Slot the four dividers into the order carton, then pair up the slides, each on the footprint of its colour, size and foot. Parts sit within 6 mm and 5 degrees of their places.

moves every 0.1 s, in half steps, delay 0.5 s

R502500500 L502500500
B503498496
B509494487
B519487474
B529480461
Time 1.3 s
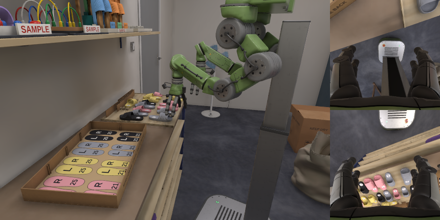C521 R555595580500600500449500414126t518426647i518574647m482574647r482426647e621560553 L517608524500600500551500586126t518574647i518426647m482426647r482574647e568563469

B537473450
L496502513 B544468441
R499502508 B549464432
B553461427
B554459424
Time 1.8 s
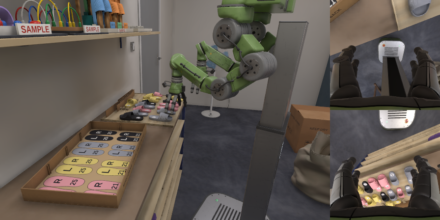C521 R557595589500600501443501418126t518426647i518574647m482574647r482426647e621560560 L516608536500600501557500582126t518574647i518426647m482426647r482574647e562563480

B554459424
B552460425
B549463431
B545467437
B539471446
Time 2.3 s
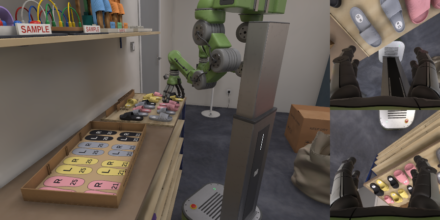C521 R569595632500600500425500434126t518426647i518574647m482574647r482426647e625560585 L516609590500600500575500566126t518574647i518426647m482426647r482574647e548563522

B532477456
B523484469
B513491481
hold
hold
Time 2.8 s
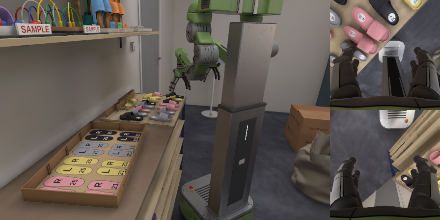C521 R593596668500600499411500454126t518426647i518574647m482574647r482426647e635560609 L531609640500600499589500546126t518574647i518426647m482426647r482574647e546563566

hold
hold
hold
hold
hold
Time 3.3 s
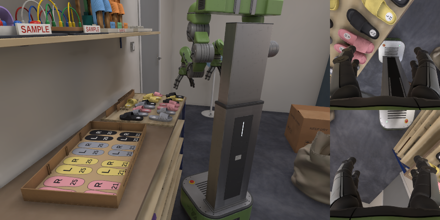C521 R601595676500600499408500460126t518426647i518574647m482574647r482426647e639560614 L537608652500600499592500540126t518574647i518426647m482426647r482574647e547563577

hold
hold
hold
hold
Le499510504
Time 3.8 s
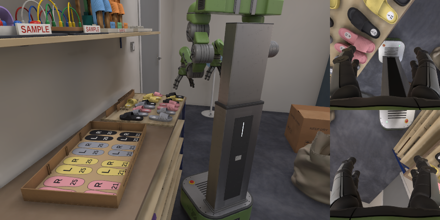C521 R600595675500600500408500460126t518426647i518574647m482574647r482426647e638560614 L536609652500600500591500540126t518574647i518426647m482426647r482574647e546563577

hold
hold
hold
L491500495500496500500t500497500i500504500m500504500r500496500
L479500493500488500500t500491500i500509500m500509500r500491500
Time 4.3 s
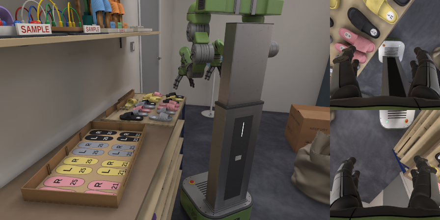C521 R600595675500600500408500460126t518426647i518574647m482574647r482426647e638560614 L536608651500600500591500540126t518574647i518426647m482426647r482574647e547563577

L450500486500470500500t500488500i500512500m500512500r500488500
L419498478500452500500t500489500i500511500m500511500r500489500
L392498471500436500500t500492500i500511500m500511500r500489500
L375500470500428502500t500494500i500511500m500511500r500489500
L500500498500500500500t500495500i500511500m500511500r500489500
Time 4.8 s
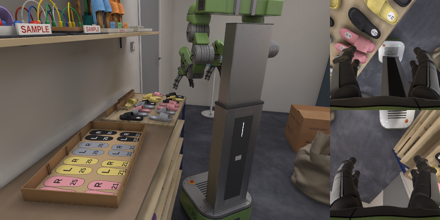C521 R600595675500600500408500460126t518426647i518574647m482574647r482426647e638560614 L534609651500600500590500544124t518570647i518430647m482430647r482570647e546564578

Lt500495500i500511500m500511500r500489500
Lt500493500i500511500m500511500r500489500
Lt500492500i500511500m500511500r500489500
L502498500t500491500i500512500m500512500r500488500
Lt500491500i500512500m500512500r500488500
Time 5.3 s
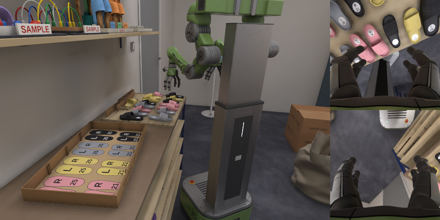C521 R600595675500600500408500460126t518426647i518574647m482574647r482426647e638560614 L516609647502600500568499574092t518556647i518448647m482448647r482552647e546565579

Lt500491500i500512500m500512500r500488500
Lt500491500i500512500m500512500r500488500
Lt500489500i500513500m500513500r500487500
Lt500488500i500513500m500513500r500487500
Lt500487500i500513500m500513500r500487500
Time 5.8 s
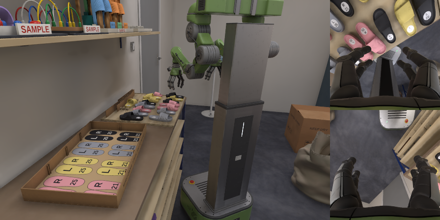C521 R600595675500600500408500460126t518426647i518574647m482574647r482426647e638560614 L520608648501600500574500567064t518544647i518464647m482464647r482536647e546565578

Lt500487500i500506500m500506500r500494500
Lt500487499i500506499m500506499r500494499
Lt500495500i500504499m500504499r500496499
Lt500492497i500516494m500516494r500484494
Lt500497500i500501500m500501500r500499500
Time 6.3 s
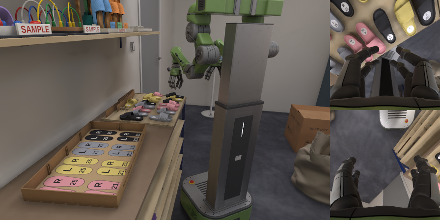C521 R600595675500600500408500460126t518426647i518574647m482574647r482426647e638560614 L520608648501600500574499567029t518528647i518482647m482482647r482518647e546565578

Lt500495498i500505498m500505498r500495498
L499500504t500502501i500493502m500495502r500505502
L494500513t500501501i500498501m500498501r500502501
L478498535t500495498i500507497m500507497r500493497
L461498559t500487495i500517492m500517492r500483492
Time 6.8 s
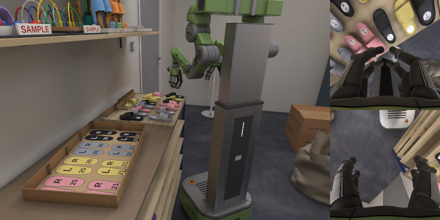C521 R600595675500600500408500460126t518426647i518574647m482574647r482426647e638560614 L520608648501600500574499567003t518514645i518495644m482493645r482507644e546565578

L437500573500496500500t500501500i500496501m500497501r500503501
L415500573500490500500t500503502
L396498556502476502500m500494502r500506502
L385498533502458502500i500496502
L378498506502440502500
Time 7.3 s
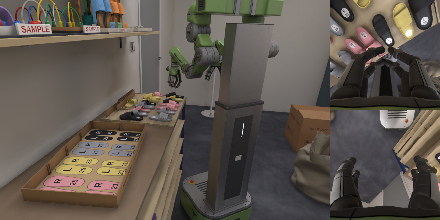C521 R600595675500600500408500460126t518426647i518574647m482574647r482426647e638560614 L516608655501600499574500567000t518509644i518497643m482494644r482506644e543564586

L377498485502430502500
L379500469502426504500
L384500456501424504500
L387500448500424502500
L388500442500424502500
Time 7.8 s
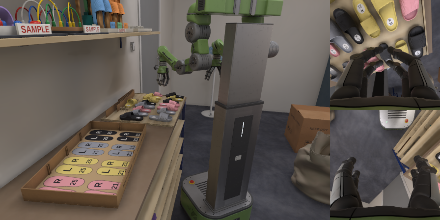C521 R600595675500600500408500460126t518426647i518574647m482574647r482426647e638560614 L489609667502600499552500586008t518512646i518488647m482488646r482512646e529562604

L391500437500424502500
L395500433498426502500
L398500428498426502500
L400498426498426502500
L402498424500424502500
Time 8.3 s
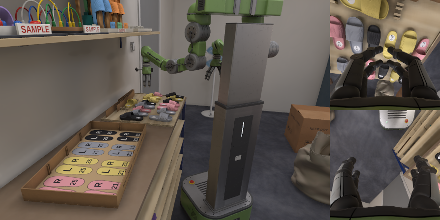C521 R600595675500600500408500460126t518426647i518574647m482574647r482426647e638560614 L459609657501600501487500599008t518512646i518488647m482488646r482512646e514562606

L406498423500426502500
L412500427498432502500
L423498433498438502500
L441498445500450502500
L456498459500464502500
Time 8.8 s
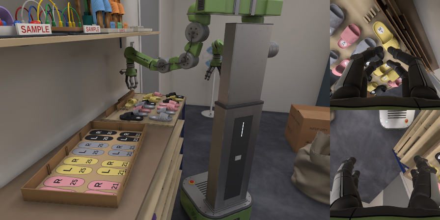C521 R600595675500600500408500460126t518426647i518574647m482574647r482426647e638560614 L434609641501600500432501574008t518512646i518488647m482488646r482512646e501560604

L475498475500478502500
L491496489498488502500
L501498496
hold
hold
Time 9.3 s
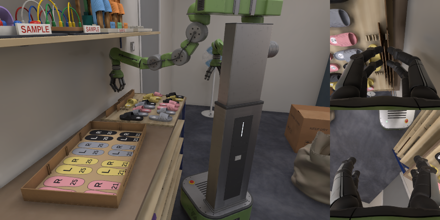C521 R600595675500600500408500460126t518426647i518574647m482574647r482426647e638560614 L412610623501600500403501525008t518512646i518488647m482488646r482512646e485554598

hold
hold
hold
L504496498
L506494497
hold
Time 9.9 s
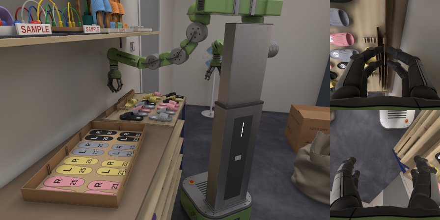C521 R600595675500600500408500460126t518426647i518574647m482574647r482426647e638560614 L411610622500600500402500520008t518512646i518488647m482488646r482512646e484553598

L504498499
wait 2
R502508500e500508502 L502506500e498506500
R504522499e500524502 L504520499e498522500
R504538498e500538500 L504536498e500538500
R502546498e500546500 L502544498e500544500
R502544500e498544502 L502542500e498544500
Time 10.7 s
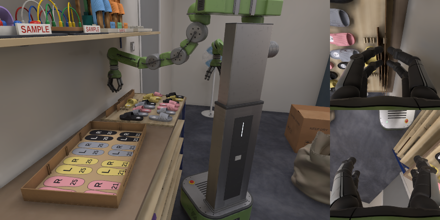C521 R600595675500600500408500460126t518426647i518574647m482574647r482426647e638560614 L411609622500600500402500520008t518512646i518488647m482488646r482512646e484554598

R502532500e498534502 L502532500e498536500
R504516499
R504504498
L504496498
hold
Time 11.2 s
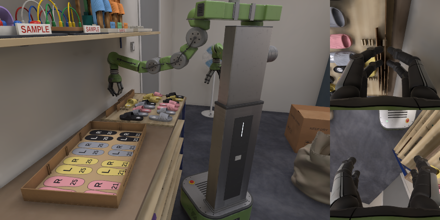C521 R600605675500600500408500460126t518426647i518574647m482574647r482426647e638570614 L411619622500600500402500520008t518512646i518488647m482488646r482512646e484563598

hold
hold
hold
hold
L504502498
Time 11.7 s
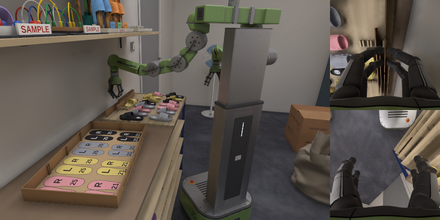C521 R600607675500600500408500460126t518426647i518574647m482574647r482426647e638572614 L411621622500600500402500520008t518512646i518488647m482488646r482512646e484565598

L501508496
L501518496502498500500
L501524496
L502530498
L502530500
L504530499
L504526499
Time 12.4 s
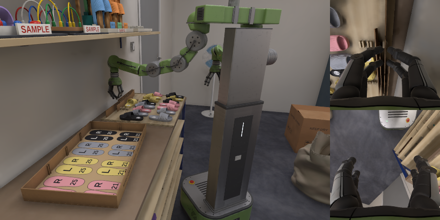C521 R600607675500600500408500460126t518426647i518574647m482574647r482426647e638572614 L411623621500600500402500520008t518512646i518488647m482488646r482512646e484565597

L502520500
L502512498
hold
hold
hold
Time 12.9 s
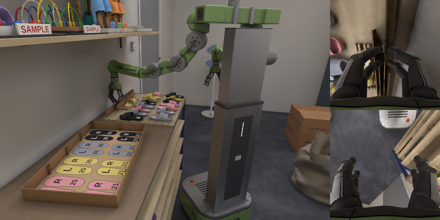C521 R600607675500600500408500460126t518426647i518574647m482574647r482426647e638572614 L411632621501600500402501519008t518512646i518488647m482488646r482512646e484568597

Lt500498500i500503500m500502500r500498500
Lt500496500i500505500m500504500r500496500
Li500505500m500504500
Lt500496500i500505500m500504500r500496500
Lt500496500i500501499m500505500r500495500
Lt500499499i500504498m500503499r500497499
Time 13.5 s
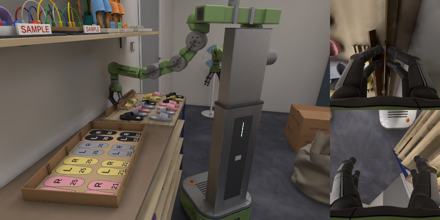C521 R600607675500600500408500460126t518426647i518574647m482574647r482426647e638572614 L411633621500600500402500519008t518512646i518489647m482488646r482512646e484568597

L502500500t500496497i500509495m500507496r500493496
Lt500493496i500515493m500512493r500488493
L502496500m500512494
L504486499i500513495
L504474499i500512495
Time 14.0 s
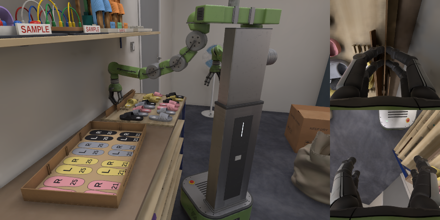C521 R600607675500600500408500460126t518426647i518574647m482574647r482426647e638572614 L411633621500600501402500519000t518508647i518492647m482492647r482508647e484568597

L502456500
L502440498t500492497
L502428498
L504428498
L505436493
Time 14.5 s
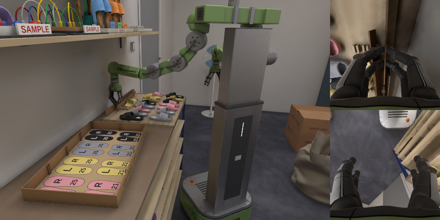C521 R600607675500600500408500460126t518426647i518574647m482574647r482426647e638572614 L411631621500600501402500519000t518508646i518494646m482493646r482508646e484568597

L508448485
L515468458
L525484426500498500500
L535494397500496500500
L541498378
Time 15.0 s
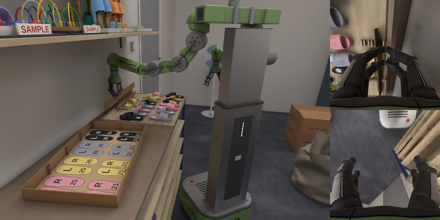C521 R600607675500600500408500460126t518426647i518574647m482574647r482426647e638572614 L411615621500600501402500519000t518508646i518494646m482493646r482507646e484563597

L542500370500496498500
L542500368
L542500370498496498500
L544500369
L544500369498496498500
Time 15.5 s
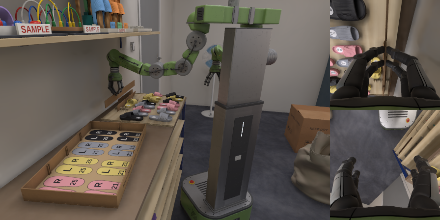C521 R600607675500600500408500460126t518426647i518574647m482574647r482426647e638572614 L417611600499600501401499517000t518508646i518494646m482493646r482507646e491567587

L544500367
L543500365500496500500
L542500368
L542498372498496498500
L542498374
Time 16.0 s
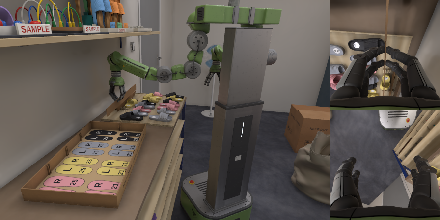C521 R600607675500600500408500460126t518426647i518574647m482574647r482426647e638572614 L427611567500600501401500514000t518508646i518494646m482493646r482507646e501570573

L539498382498498500500
L533498395498498500500
L526498418
L521498441498498500500
L514500468
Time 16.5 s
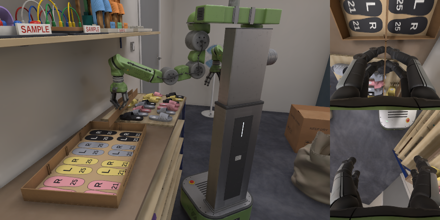C521 R600607675500600500408500460126t518426647i518574647m482574647r482426647e638572614 L438611532500600501401500511000t518508646i518494646m482493646r482507646e506569560

L506498485
hold
L502498500
hold
hold
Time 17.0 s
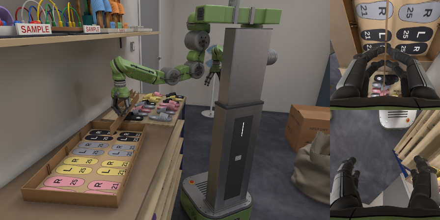C521 R600607675500600500408500460126t518426647i518574647m482574647r482426647e638572614 L444611513500600500400500509000t518508646i518494646m482493646r482507646e507567553

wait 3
L502500502
hold
L500498502
hold
hold
B498502500
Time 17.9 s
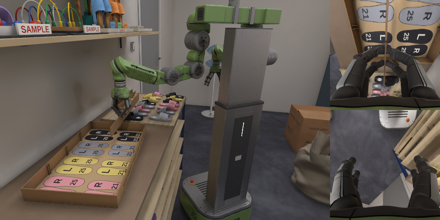C521 R600607675500600500408500460126t518426647i518574647m482574647r482426647e638572614 L444611512500600500400500509000t518508646i518494646m482493646r482507646e507567552

B491506500
B481513500
B472520501
B463527501
B455532501
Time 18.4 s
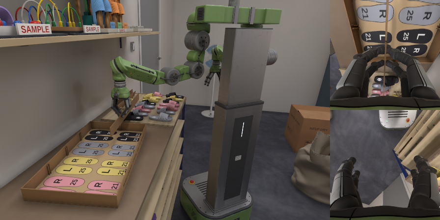C521 R600607675500600500408500460126t518426647i518574647m482574647r482426647e638572614 L444611512500600500400500509000t518508646i518494646m482493646r482507646e507567552

Lt500491496m500510496 B450536501
B447539501
B446540501
L502498504 B445540501
B447538502
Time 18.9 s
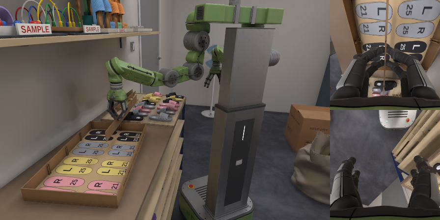C521 R596607656500600500408500460126t518426647i518574647m482574647r482426647e634572595 L440611494500600500400500509000t518508646i518494646m482493646r482507646e503567533

B451535502
B457531501
B464526500
B473519500
B483512501
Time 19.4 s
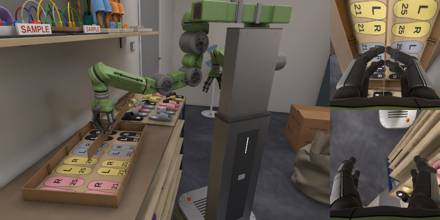C521 R588607622500600500409500459126t518426647i518574647m482574647r482426647e627572562 L433611458500600500400500509000t518508646i518494646m482493646r482507646e496567498

B492506501
hold
hold
R500500502
Lm500511495r500489495
